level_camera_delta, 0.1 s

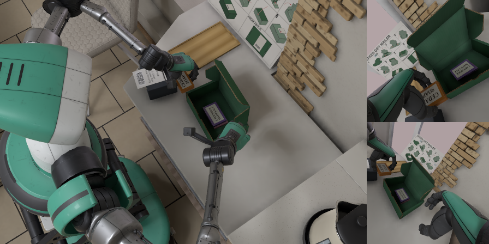R 78 1123 461, -6 99 13, 57 -7 82, 45, tips 15 17 124, 24 77 125, 6 77 125, -10 40 66, -22 39 60. L -50 1199 725, -1 100 1, -89 -1 -46, 45, tips 14 -9 124, 24 -69 125, 7 -69 125, -10 -42 57, -22 -41 51. Base. Camera 2041, -4 90 42, 100 5 0

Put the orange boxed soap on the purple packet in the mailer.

R500500500500500500501t500500500i500500500m500500500r500500500l500500500 L530508447499502500486t501480498i499508498m499509498r500499499l500500499 B500500500
